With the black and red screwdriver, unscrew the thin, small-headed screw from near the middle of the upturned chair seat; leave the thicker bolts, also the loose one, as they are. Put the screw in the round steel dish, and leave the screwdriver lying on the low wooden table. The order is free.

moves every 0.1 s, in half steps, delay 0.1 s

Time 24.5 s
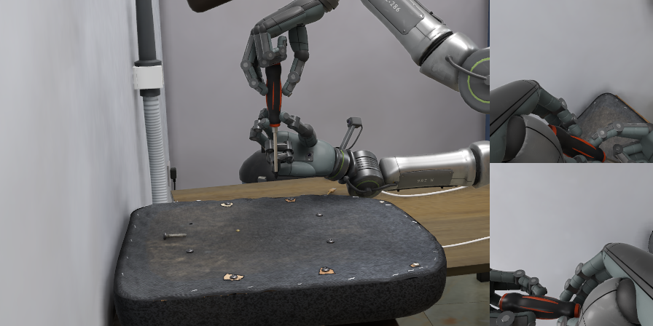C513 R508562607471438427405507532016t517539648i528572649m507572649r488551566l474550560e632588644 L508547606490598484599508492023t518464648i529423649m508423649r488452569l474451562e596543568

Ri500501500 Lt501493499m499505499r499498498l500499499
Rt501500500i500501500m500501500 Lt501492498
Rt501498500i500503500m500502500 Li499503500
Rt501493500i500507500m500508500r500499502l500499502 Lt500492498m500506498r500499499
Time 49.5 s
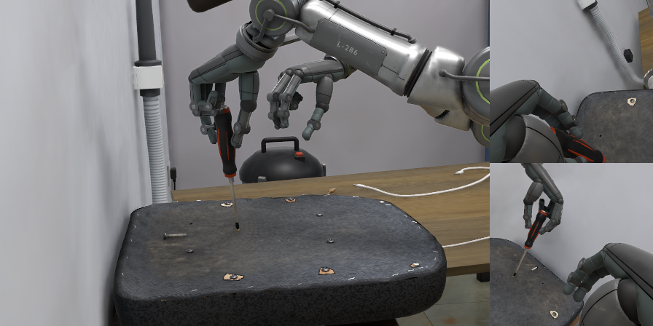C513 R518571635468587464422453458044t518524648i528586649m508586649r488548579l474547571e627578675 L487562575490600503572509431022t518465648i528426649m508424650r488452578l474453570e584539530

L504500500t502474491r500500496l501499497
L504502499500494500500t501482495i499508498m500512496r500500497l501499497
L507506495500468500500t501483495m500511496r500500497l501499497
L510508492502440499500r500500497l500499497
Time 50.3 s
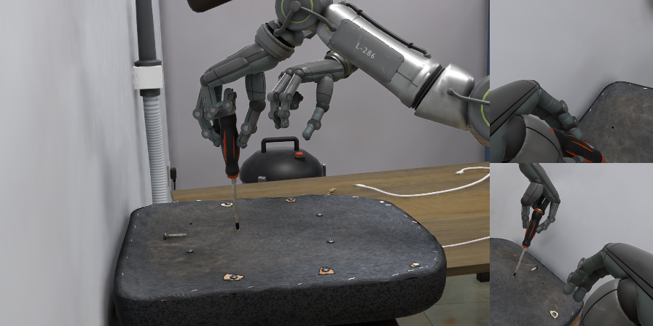C513 R518571635467587464422453458044t518524648i528586649m508586649r488548579l474547571e627578675 L489562574491600501596509473019t516464648i528429648m507425649r489451570l475452562e587548533

L527510493506384498500
L532510498504380500500r499499498l500499499
L532510504503380501500
L530510510501394502500
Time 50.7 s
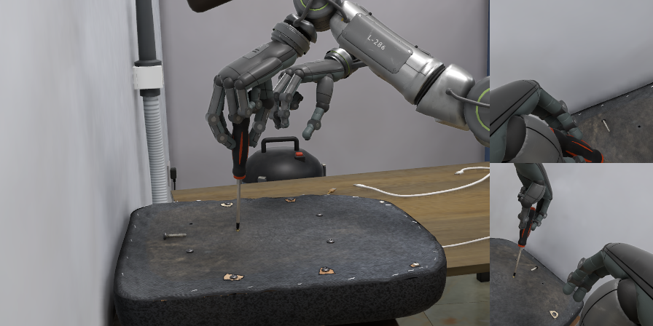C513 R518571635467587464422453458044t518524648i528586649m508586649r488548579l474547571e627578675 L493562572491600500591508540019t516463647i528429648m507425649r488450567l474451560e590551545

L523510510500418500500t506474491i499509497r500498499
L516510509498440501500
L513510506499452498500
L512508508499456498500
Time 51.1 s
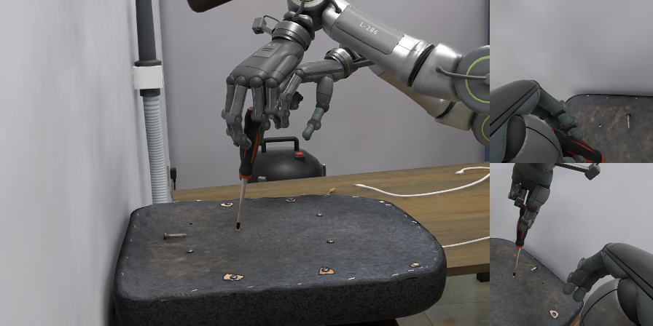C513 R518571635467587464422453458044t518524648i528586649m508586649r488548579l474547571e627578675 L496563574490599496563509577018t516463647i528429648m507425649r488448567l474450560e591541557

L512508508499458498500
L511508506499462498500
hold
L508508499499488498500
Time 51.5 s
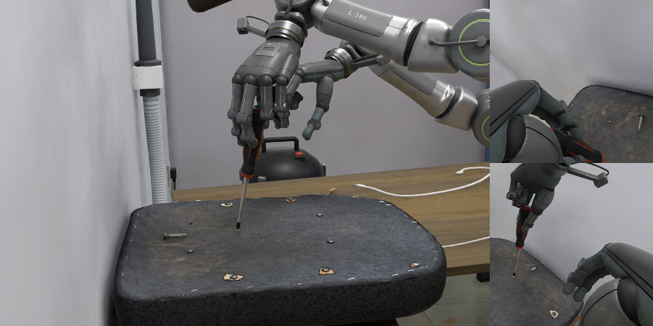C513 R518571635467587464422453458044t518524648i528586649m508586649r488548579l474547571e627578675 L497563576492599494543509590018t516463647i528429648m507425649r488448567l474450560e590529563

hold
hold
hold
L502508495501512497500t504483495i499506498m500510496
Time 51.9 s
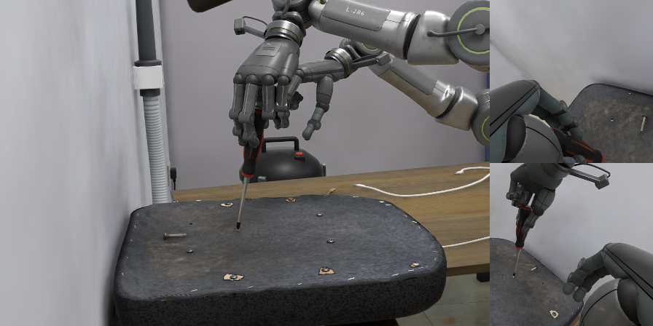C513 R518571635467587464422453458044t518524648i528586649m508586649r488548579l474547571e627578675 L497563576492599494540509591019t516463648i528429648m507425649r488448567l474450560e590525565

L501508491499526498500t501496499i500501499m500502499
L498508486499536498500t500501500i500499500m500499500
L498508486499540498500
L497506486499540498500t500501500i500499500
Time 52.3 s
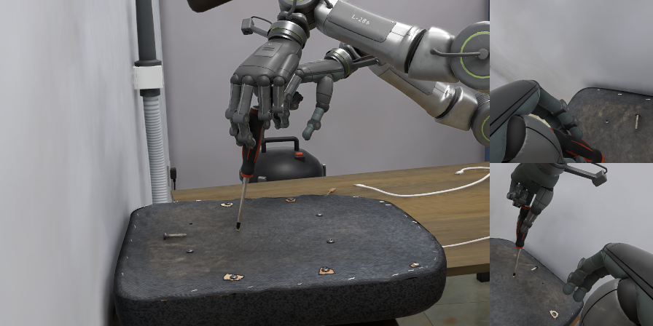C513 R518571635467587464422453458044t518524648i528586649m508586649r488548579l474547571e627578675 L497563575491599495553509584022t516465648i529428648m508423649r488448566l474450560e590533562

L497506486499542498500i500499500m500499500
L490502487499556498500t499503500i500497500m500496500
L482498488497580497500t500506500i499493500m500494500r500502504l501502503
L477494490495602498500t501506500i499492500r500501505l501502506
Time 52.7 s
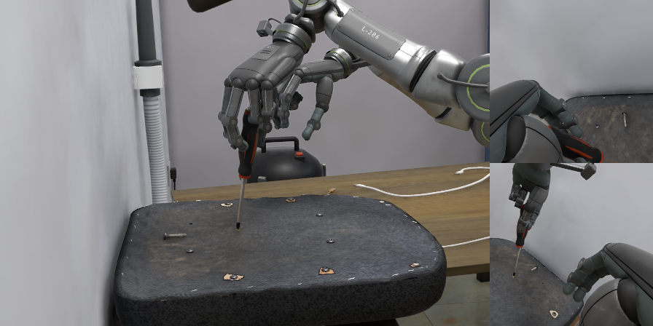C513 R518571635467587464422453458044t518524648i528586649m508586649r488548579l474547571e627578675 L495564573492600497576509565027t517467648i529424649m508421649r488448566l474450560e591544556

L474490493495614498500t501503500i500494501m500498500r500503508l500502505
L476490499496618500500t501500500i500498500r500501505l500501507
L477488503496614500500r500500504
L481490507496610501500i500501500r500500502l501501504
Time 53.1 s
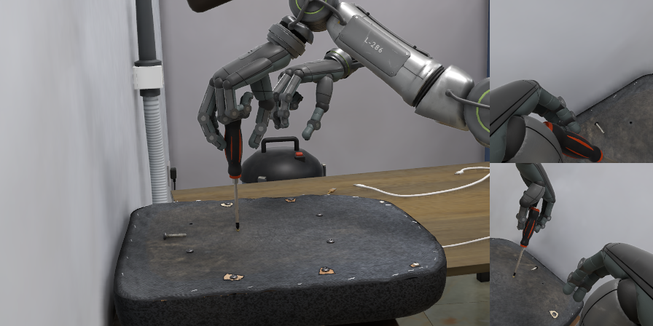C513 R518571635467587464422453458044t518524648i528586649m508586649r488548579l474547571e627578675 L491563573492600498600508504036t517471648i528418649m508417649r488451574l474453568e590550543

L487490510497602503500r500500502l501500502
L489492511500594504500r500501502
L493492509500584504500
L496494506501558504500r500501502
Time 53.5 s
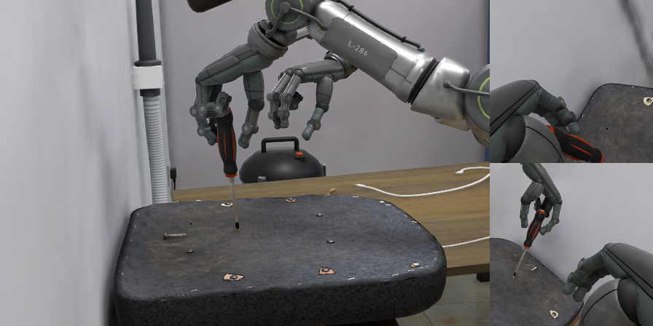C513 R518571635467587464422453458044t518524648i528586649m508586649r488548579l474547571e627578675 L488562575491600500584508446035t518471648i528418649m508418649r488451577l475453570e586545532

hold
hold
hold
L502498499500500500500
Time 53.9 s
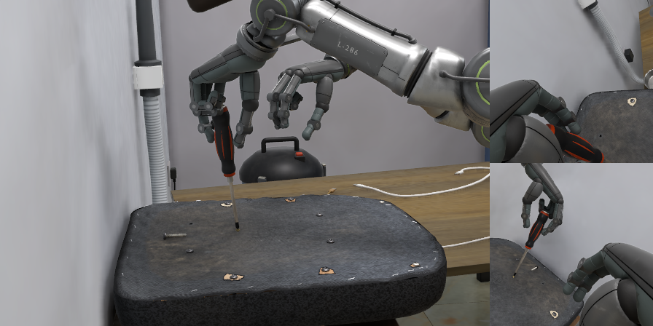C513 R518571635467587464422453458044t518524648i528586649m508586649r488548579l474547571e627578675 L487562576490599503572509431035t518471648i528418649m508418649r488452578l475453571e584539530

hold
hold
Lt500499500i500501500m500503499
Lt500495500i500505500m500506499
Lt500492500i500508500m500509500
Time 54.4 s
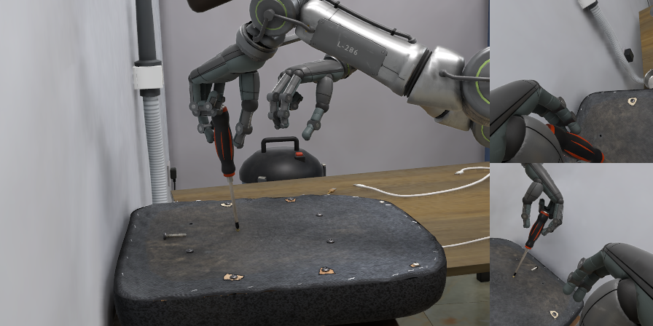C513 R518571635468587464422453458044t518524648i528586649m508586649r488548579l474547571e627578675 L487562575490599502572509431035t518471648i528419649m508418649r488452578l475453571e584539530

Lt500490500m500505500
Lt500496500i500505500m500501500
Li500502499m500503499
Lt501487496i499507498m499509497r500500497l500500498
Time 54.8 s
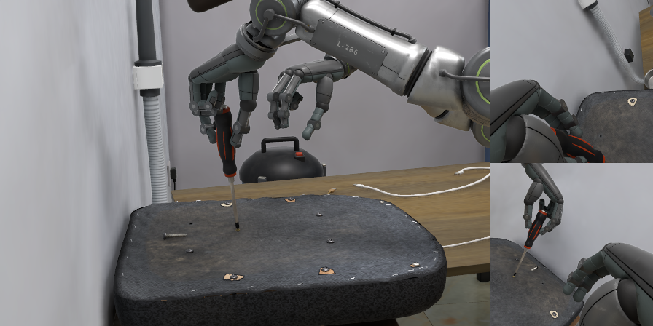C513 R518571635467587464422453458044t518524648i528586649m508586649r488548579l474547571e627578675 L487562576490599502572509431023t518465648i529425650m508423650r488452579l475453571e584539530

Lt502478492i498511496m499513495l500500497
Lt502482494i498508497m499510496r500500496l501500497
L504500500t501482495i498508498m500511496r500500497l501499497
L504502499500494500500r500500497l501499497
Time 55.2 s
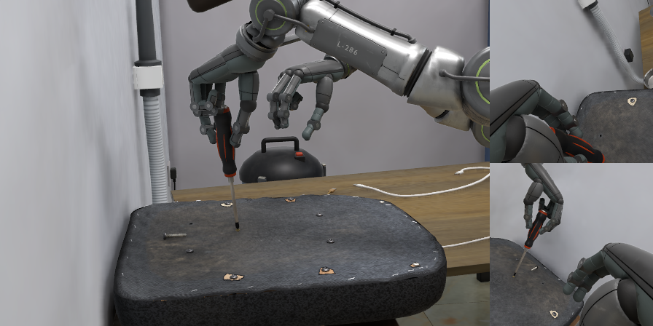C513 R518571635468587464422453458044t518524648i528586649m508586649r488548579l474547571e627578675 L487562575490600502572509431020t518463647i528427649m507425649r488452576l475453568e584539530

L507504495502470499500i499508498r500500497
L510508492502442499500t501481494i499509497m500511496r500500497l500500497
L513510490504420499500t501478493i499510497m500513495r500499497
L517510489504406499500t502475492i498510497m499514495r500499497l500499497
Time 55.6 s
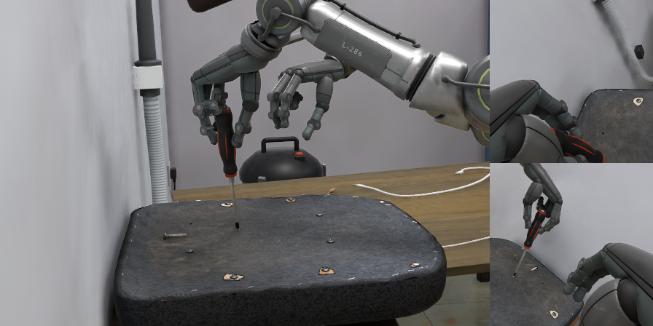C513 R518571635467587464422453458044t518524648i528586649m508586649r488548579l474547571e627578675 L487562575490600502581509442020t518464648i528428649m507425649r489452572l475452565e585543531

L519510488506398498500t503474491i498510497m499515494r500499497
L522510489506392498500t504474491r499499497l500499498
L525510492506386498500l500499498
L530510499504382500500
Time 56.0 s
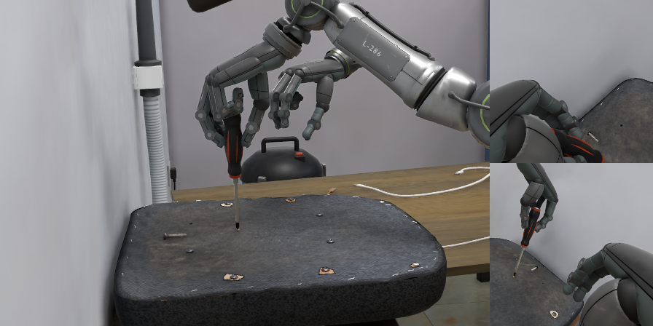C513 R518571635467587464422453458044t518524648i528586649m508586649r488548579l474547571e627578675 L490562573491600500600509497019t517463648i528428649m507425649r488451568l475451562e589551538

L535510506504380500500r500498499
L532510509503392501500
L523510510501416502500
L516508509498440501500
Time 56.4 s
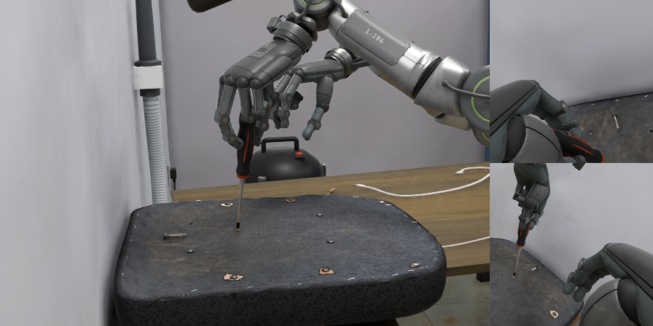C513 R518571635467587464422453458044t518524648i528586649m508586649r488548579l474547571e627578675 L495562573491600499579508561019t517463648i528428649m507425649r488449567l474450560e591546553

L512508508499454498500
L510508509499458498500
L510508509499458498500
L511508506499462498500
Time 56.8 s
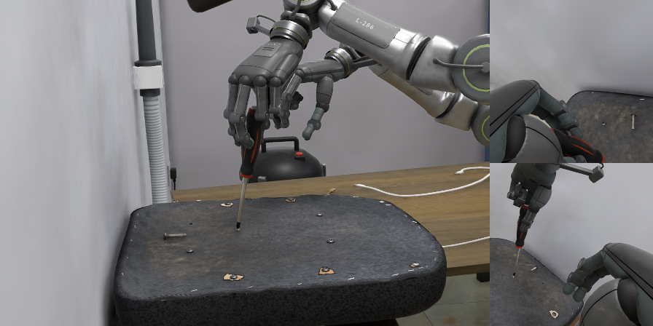C513 R518571635467587464422453458044t518524648i528586649m508586649r488548579l474547571e627578675 L497562575491599496555509583019t517463648i528428649m507425649r488449567l474450560e590536560

L510508503500474500500
hold
hold
hold
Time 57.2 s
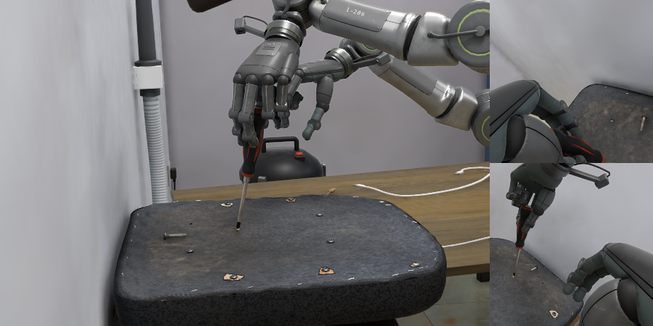C513 R518571635467587464422453458044t518524648i528586649m508586649r488548579l474547571e627578675 L497562576491599494540509591019t517463648i528428649m507425649r488449567l474450560e590525565

Lt505474491
L505508496501504497500t503483495i499507498m500510496
L501508493499516498500t501496499i500502499m500503499
L500508489499528498500t500501500i500499500m500499500
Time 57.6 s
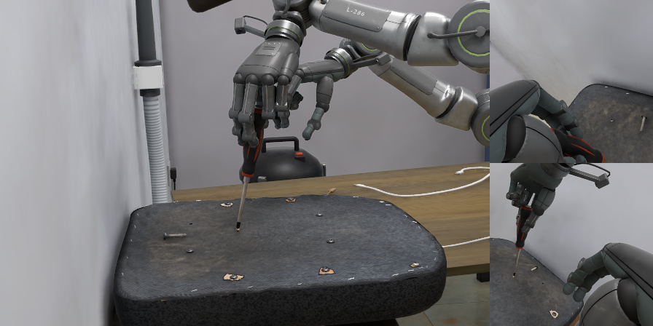C513 R518571635467587464422453458044t518524648i528586649m508586649r488548579l474547571e627578675 L497562576491599494541509591020t517464648i529428649m508424649r488449567l474450560e590525565

L499508487499536498500
L497508486499540498500t500501500i499499500m500499500
L497504486499542498500i500499500m500499500
L495502487499544498500t500504500i500496500m500496500
